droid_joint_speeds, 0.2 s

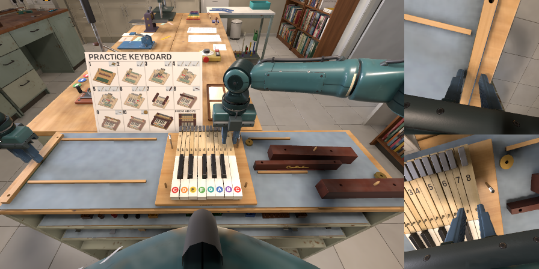R joints 96 25 -103 91 96 -79 -115, 482 -84 98, 0 0 -100, 0 -100 0, 21. L joints 60 71 -64 71 82 -85 -2, 450 549 42, -1 0 -100, 0 100 0, 27. Torso joints 357. Base. Head 0 45. Camera 111 1 487, 71 0 -70, 0 -100 0

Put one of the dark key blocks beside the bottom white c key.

[0.13, 0.57, -0.09, 0.49, -0.01, 0.01, 0.22, 0.55, 0.00, 0.00, 0.00, 0.00, 0.00, 0.00, 0.00, 0.75, -0.001, 0.000, 0.000, 0.00, 0.00, 0.00]
